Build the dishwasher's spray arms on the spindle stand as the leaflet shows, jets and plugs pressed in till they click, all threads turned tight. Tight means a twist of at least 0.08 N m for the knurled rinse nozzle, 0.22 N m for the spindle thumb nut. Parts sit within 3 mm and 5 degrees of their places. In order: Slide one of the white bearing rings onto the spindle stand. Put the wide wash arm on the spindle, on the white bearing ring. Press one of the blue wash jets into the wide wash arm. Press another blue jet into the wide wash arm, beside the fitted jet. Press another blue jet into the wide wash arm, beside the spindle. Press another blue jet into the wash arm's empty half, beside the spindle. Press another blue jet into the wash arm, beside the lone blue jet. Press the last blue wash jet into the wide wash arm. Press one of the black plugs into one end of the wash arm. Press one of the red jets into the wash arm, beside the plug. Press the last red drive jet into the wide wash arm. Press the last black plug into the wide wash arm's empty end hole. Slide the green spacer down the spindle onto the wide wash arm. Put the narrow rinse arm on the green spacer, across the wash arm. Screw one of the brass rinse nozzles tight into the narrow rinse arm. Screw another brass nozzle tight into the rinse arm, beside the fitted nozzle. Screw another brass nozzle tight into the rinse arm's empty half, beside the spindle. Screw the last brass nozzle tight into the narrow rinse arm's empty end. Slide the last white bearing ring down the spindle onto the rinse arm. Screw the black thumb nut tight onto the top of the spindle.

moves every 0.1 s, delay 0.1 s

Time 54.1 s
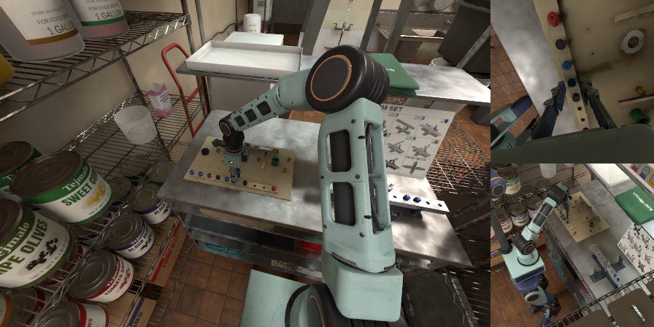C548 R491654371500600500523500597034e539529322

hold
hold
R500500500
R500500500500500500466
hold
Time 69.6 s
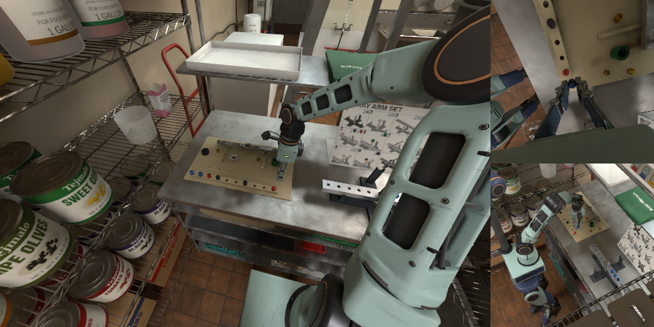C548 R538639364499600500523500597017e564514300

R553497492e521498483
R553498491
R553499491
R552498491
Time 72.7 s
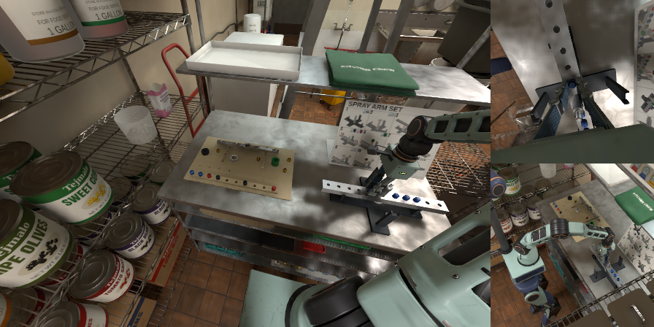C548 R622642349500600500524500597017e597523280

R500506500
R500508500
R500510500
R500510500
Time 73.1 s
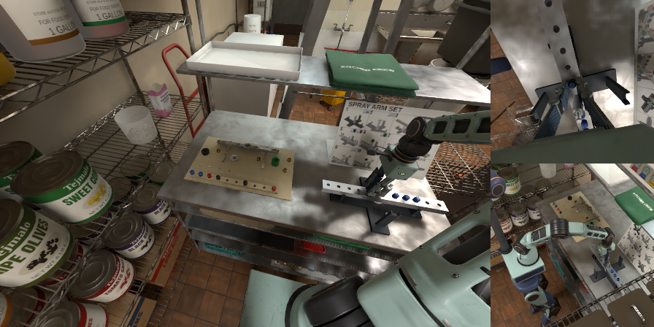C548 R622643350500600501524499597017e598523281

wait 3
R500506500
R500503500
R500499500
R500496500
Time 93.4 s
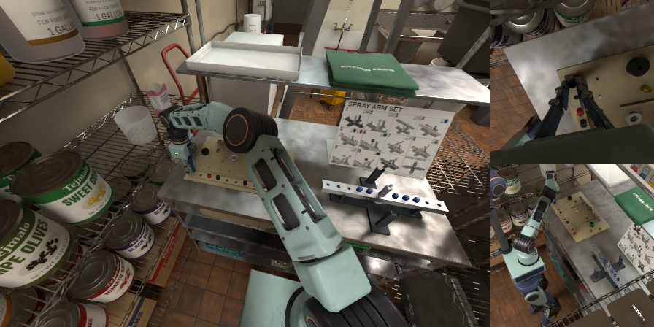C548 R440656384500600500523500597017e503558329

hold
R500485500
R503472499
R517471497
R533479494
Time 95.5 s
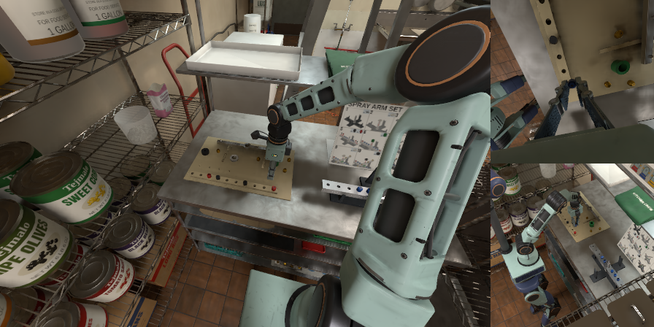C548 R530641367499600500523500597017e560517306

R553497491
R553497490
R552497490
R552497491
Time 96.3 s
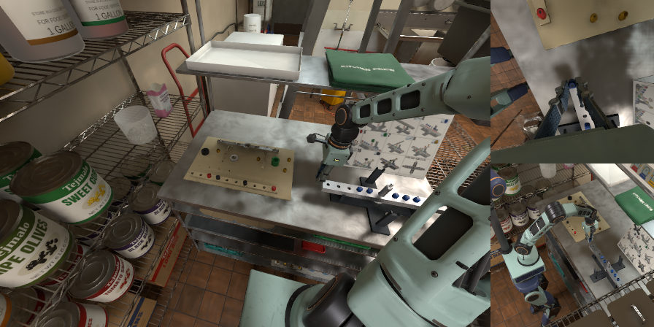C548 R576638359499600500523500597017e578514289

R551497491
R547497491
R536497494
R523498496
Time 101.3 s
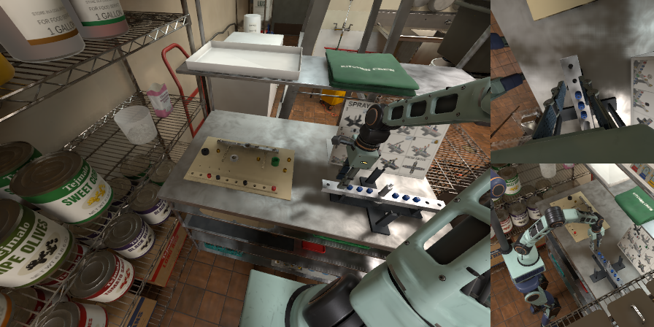C548 R589636356500600500523500597034e583514285

R447505508e484498515
R446505509e483500516
R446505508
R446504508
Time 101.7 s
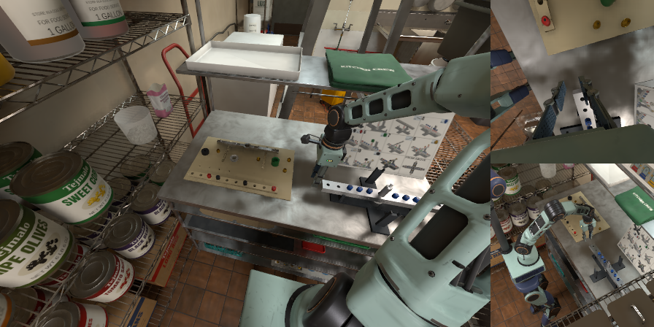C548 R566638359500600500523500597034e575514291

R446504508
R446505508
R446505508
R447505508
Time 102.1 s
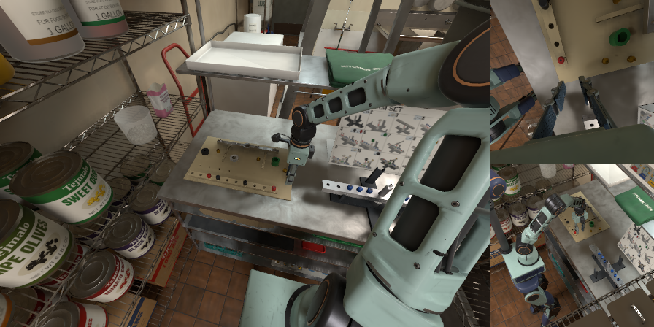C548 R542640363500600500523500597034e566514299

R446505508
R447505508
R448505508
R451504507e479512519
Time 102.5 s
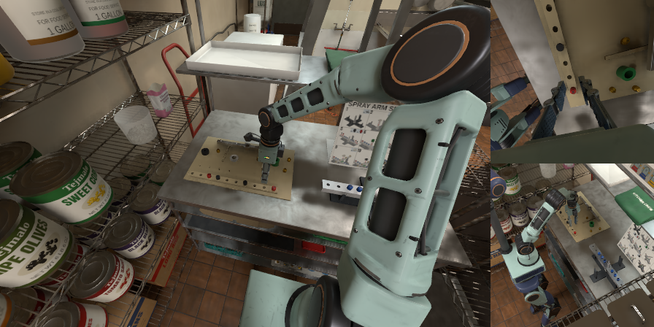C548 R518643367500600500523500597034e555518309

R463503505
R477502503
R489501502
hold
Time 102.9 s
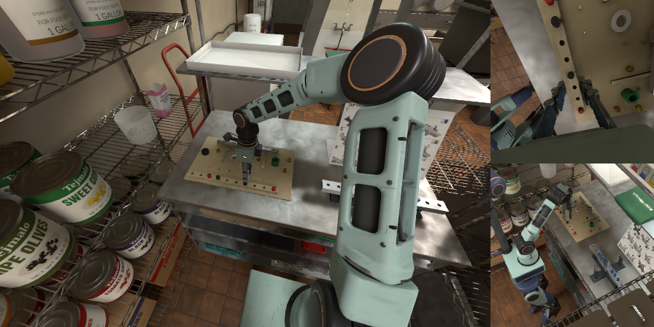C548 R502644369500600500523500597034e547522315

hold
hold
hold
R500508500
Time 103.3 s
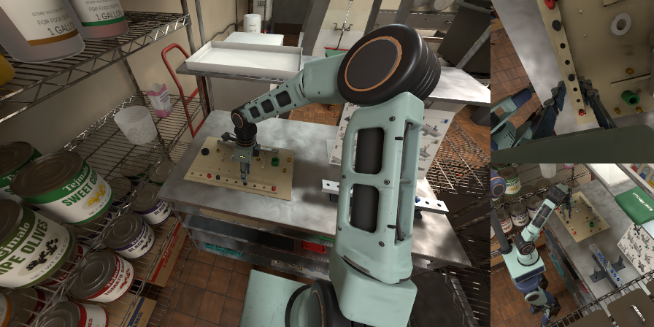C548 R501644369500600500523500597034e547523315

R500516499
R500521499
R500520499
R500516500
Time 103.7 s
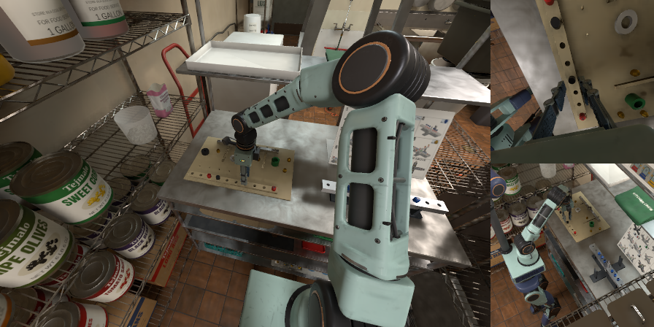C548 R501650369500600500523500597034e546525318

R500511500
hold
R501501500
hold
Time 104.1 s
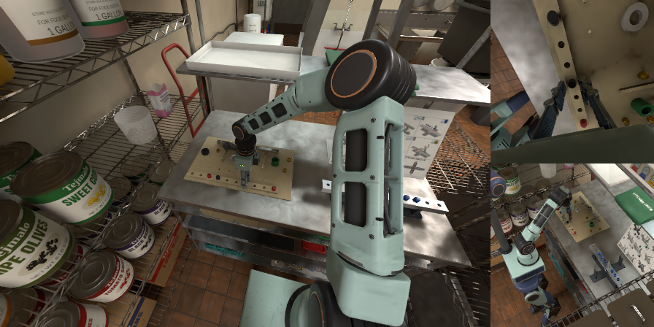C548 R501655369500600500523500597034e546527320

hold
R500500500500500500466
hold
hold
hold
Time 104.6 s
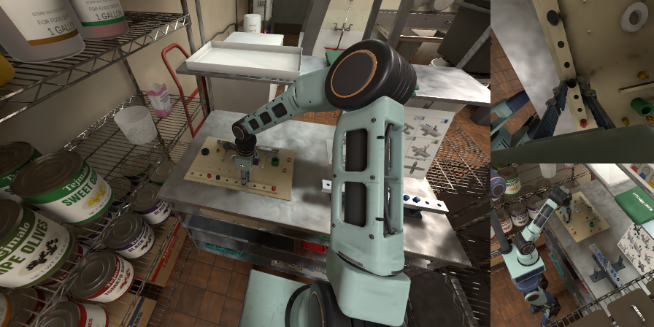C548 R501655369500600500523500597021e546527320

hold
hold
hold
hold
R500486500
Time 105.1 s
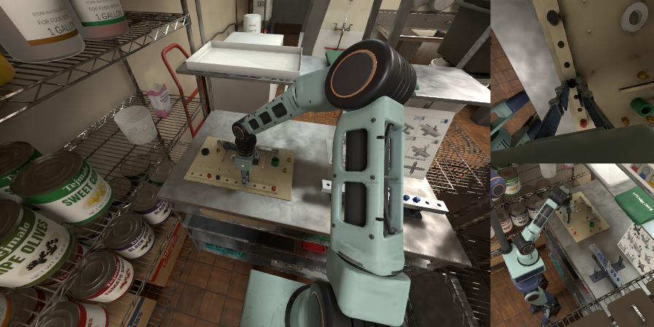C548 R501655369500600500523500597017e546527320

R502472500
R514464497
R527465495
R540476493
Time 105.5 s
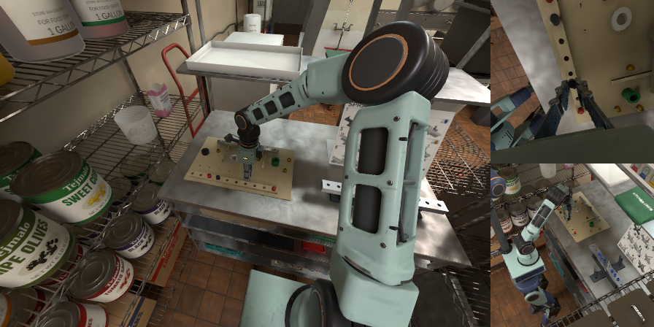C548 R505643368500600501523499597017e548522314

R548487491
R551492490
R552492490
R552491490e522492478
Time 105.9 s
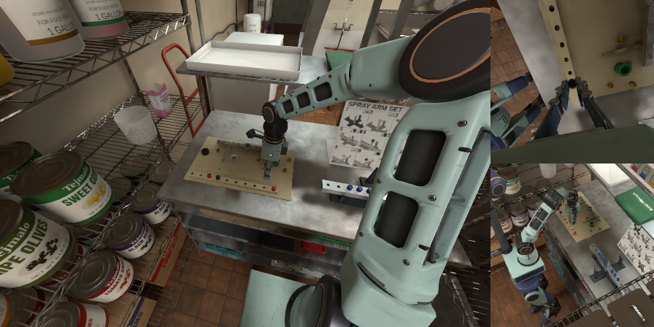C548 R526637364499600501523500597017e558514303

R551491491e520494478
R551492491e517494479
R550492491e515494480
R551492490e514495481
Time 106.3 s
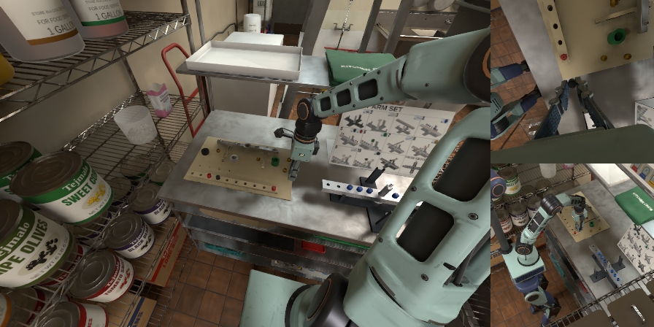C548 R548633360499600500523500597017e567511293

R552491490e513497481
R552491490e513498482
R551492491e513499484
R550492491e513500486
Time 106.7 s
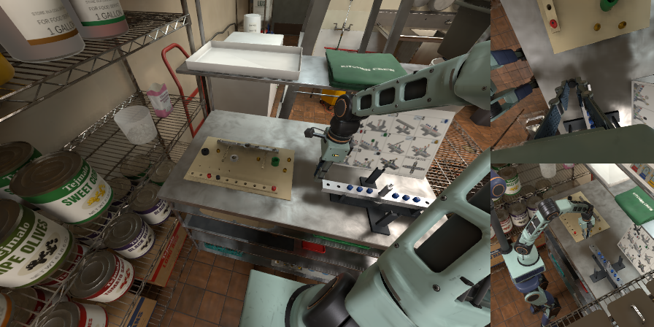C548 R571629356499600500523500597017e573509284

R551491491e513502487
R551491491e513503488
R552492491e514504490
R552492491e515505491
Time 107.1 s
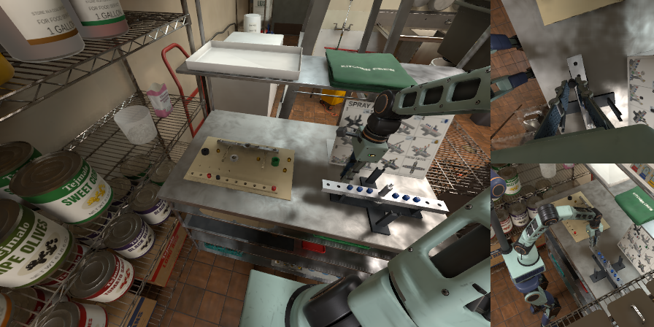C548 R594625352499600500523500597017e579510278

R551492491e516506492
R550491490e516507493
R551492490e517509494
R552492491500501499500e518511495
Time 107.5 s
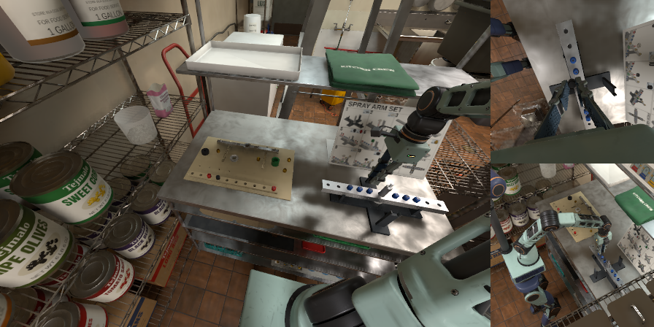C548 R616621347499600500523500597017e586513274

R552494491e519513496
R551502491e522517499
R549511491
R549516491
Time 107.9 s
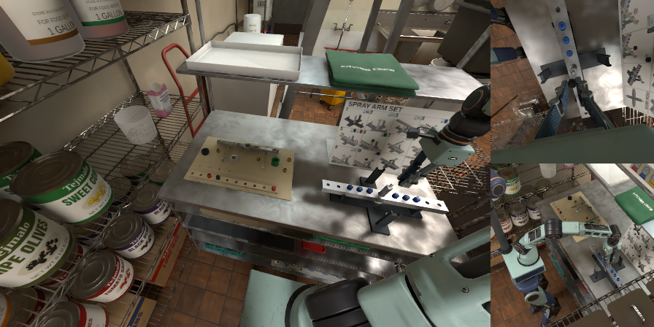C548 R639621343499600500524500597017e596519272

R549518491
R549520491
R548520492
R547519492
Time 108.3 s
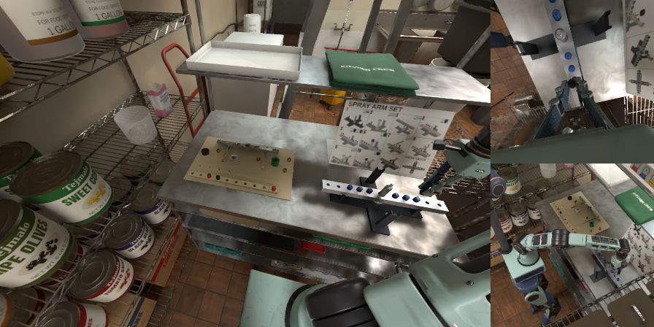C548 R660629339499600500524501597017e607530274

R544517492
R533513494
R520508497
R509504499
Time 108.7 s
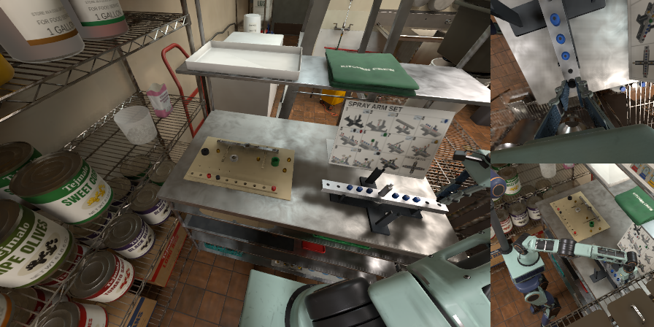C548 R677636335499600500524500597017e615544277

R503501500
hold
hold
hold
hold
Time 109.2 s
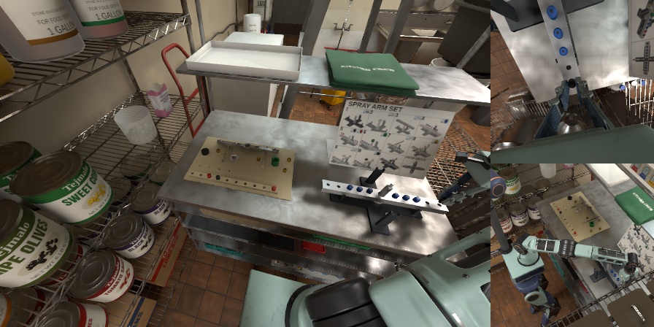C548 R678636335500600500524500597017e616546277

hold
R504505499
R508510498
R506511499
R502509500
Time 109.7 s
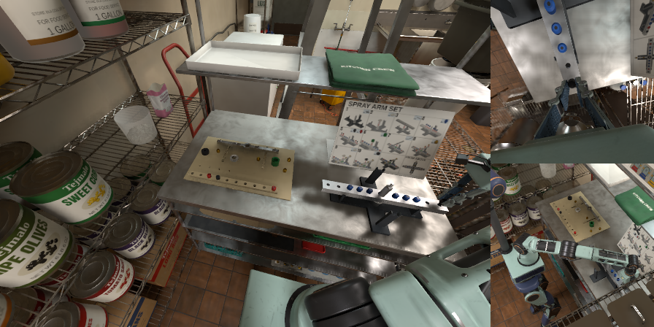C548 R680639335499600500524500597017e617548278

R500507500500500499500
R499508501
hold
hold
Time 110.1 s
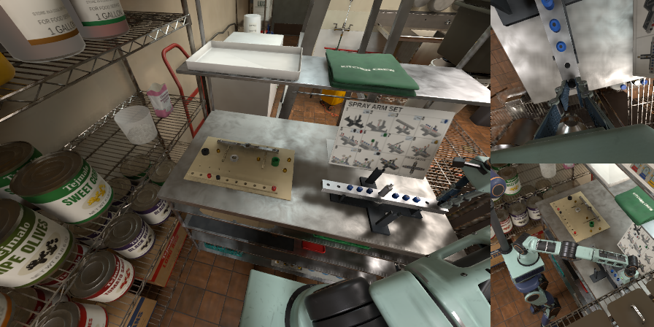C548 R681641335501600500524500597017e617549278

hold
R500508500
R500511500
R500513501
R499514501
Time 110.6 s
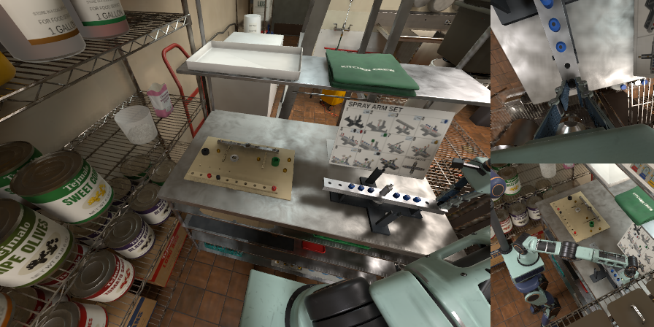C548 R681642335501600500524500597017e618549278

hold
hold
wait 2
R499504501
R499500501
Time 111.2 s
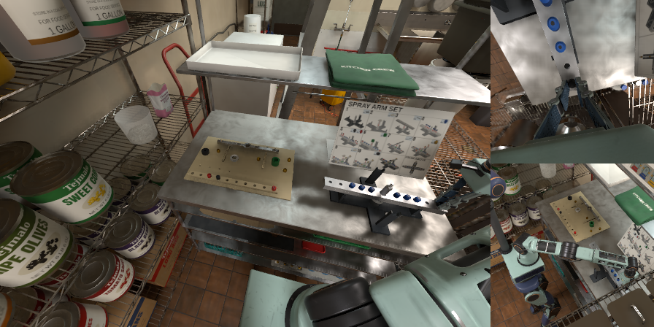C548 R681643335501600500524500597017e618550279

R499497501
R499497500
R499496500
hold
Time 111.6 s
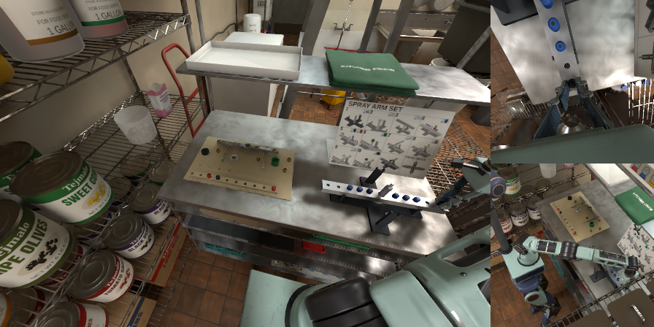C548 R681642335500600500524500597017e617549278

hold
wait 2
R499498501500500501510
hold
R500500500
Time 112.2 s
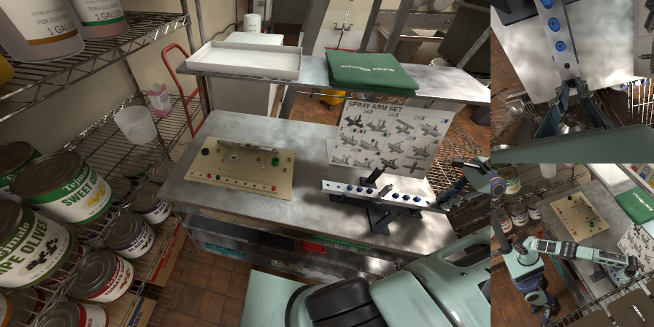C548 R681641335500600500524500597019e617549278

hold
hold
hold
hold
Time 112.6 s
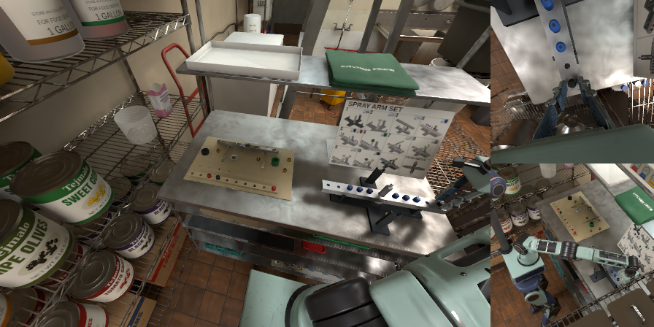C548 R681641335500600500524500597028e617550278

R494488501500500500506
R485477503e492480492
R470474505e487470489
R458480507
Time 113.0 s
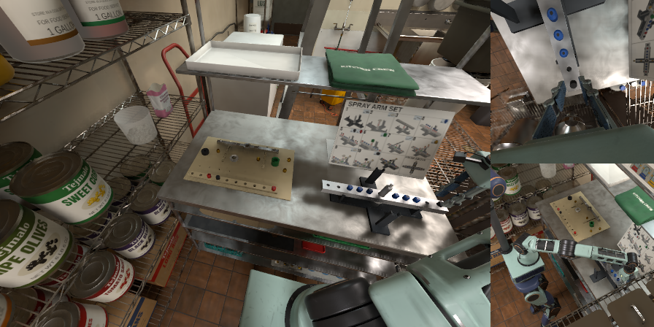C548 R676635336500600500524500597034e616545277

R452483509500500500500
R451485508
R451485508
R450486509
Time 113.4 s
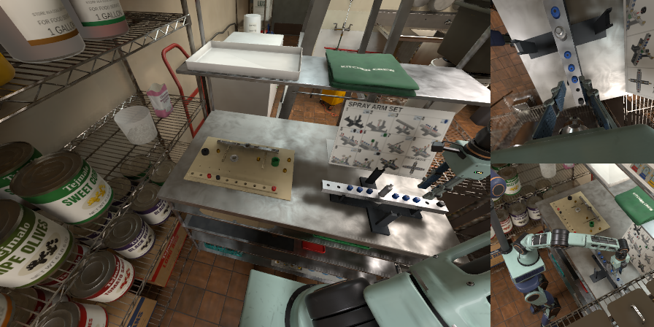C548 R655628339501600500524500597034e606530273

R450488509
R450490509
R450495509
R449502509
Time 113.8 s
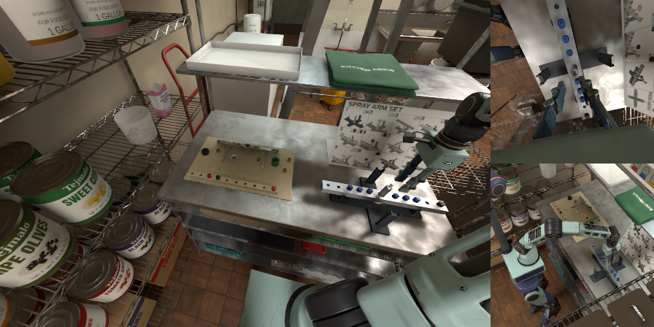C548 R633623343501600500524500597034e595518273

R450507509e485491503
R450509509
R451511508
R449511509
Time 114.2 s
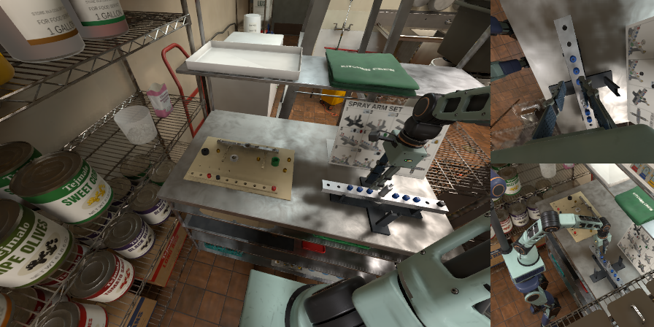C548 R611626347501600500524500597034e587513274

R449511509
R450511509
R451512508
R450512509
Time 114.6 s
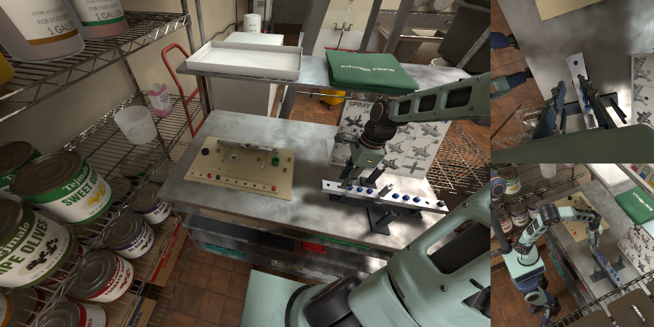C548 R589631351501600500524500597034e580511279

R450511509
R449511509
R450511508
R451511508
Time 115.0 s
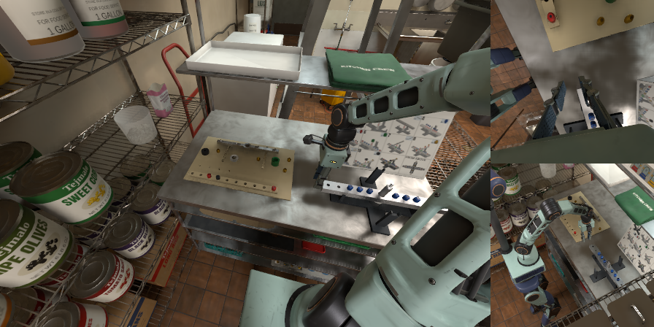C548 R566636355501600500524500597034e574510286

R450511509e490506521
R451511509e489508522
R453511509
R454510508
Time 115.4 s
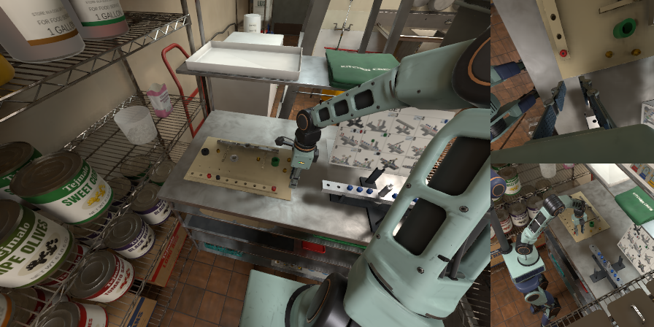C548 R545641359501600500524500597034e568513296

R466508506
R479505503
R491502501
R497500501
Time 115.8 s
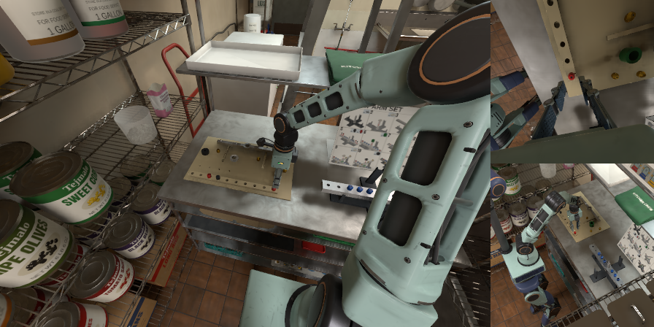C548 R532644361501600500524500597034e562515303

hold
hold
hold
R500508500
R500516500
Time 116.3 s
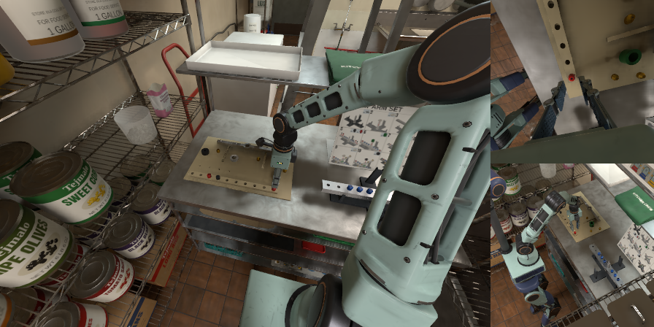C548 R531644362500600500524500597034e561516303

R500521500
R499522500
R500517499500499500500
R499511500
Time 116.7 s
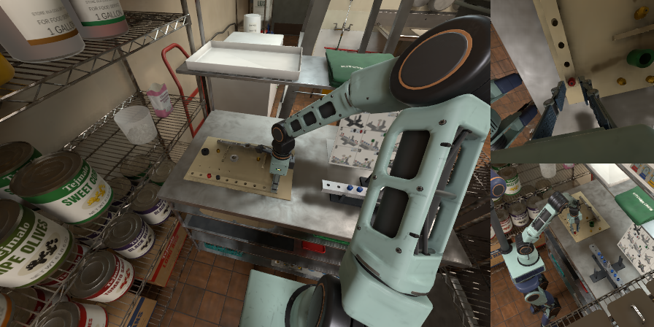C548 R531653362500600500523500597034e561519308

R500505500
hold
R500500500
hold
R500500500500500500466
hold
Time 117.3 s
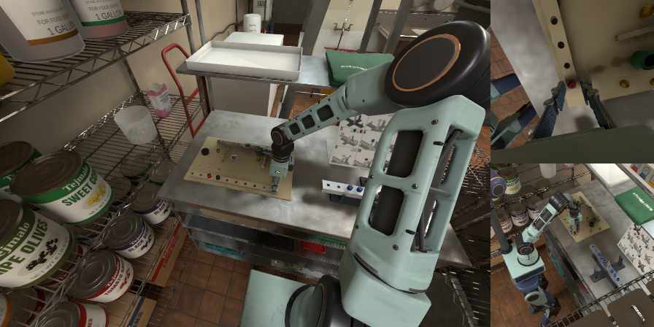C548 R531655362500600500523500597034e561521310

hold
hold
hold
hold
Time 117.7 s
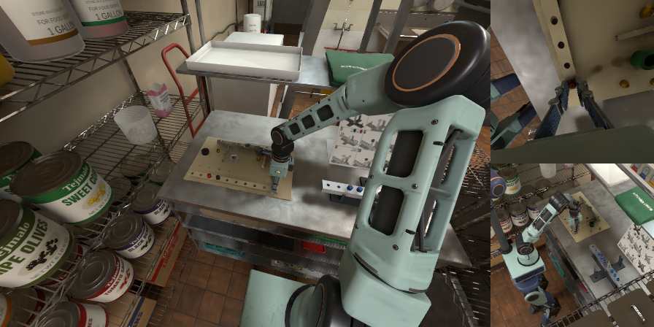C548 R531655362500600500523500597018e561521310

hold
hold
R500485500
R503470500
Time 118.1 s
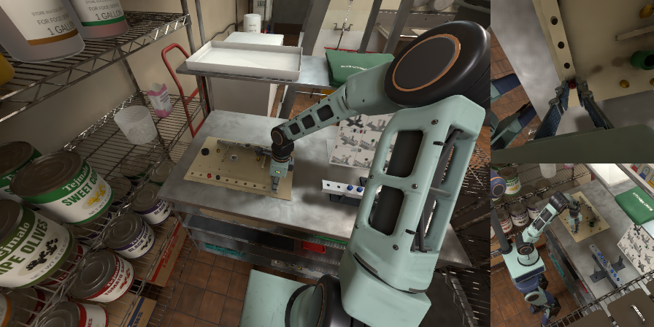C548 R531655361500600500523500597017e561521310

R516463497
R530465494
R543474493
R550484492
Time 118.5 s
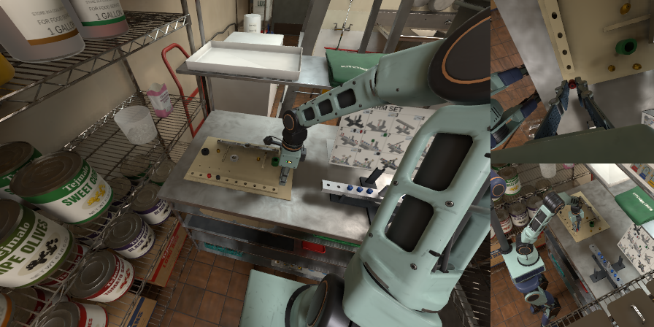C548 R540639360500600501523499597017e564513299

R554489491
R554489490
R553488491e517497479
R553488491
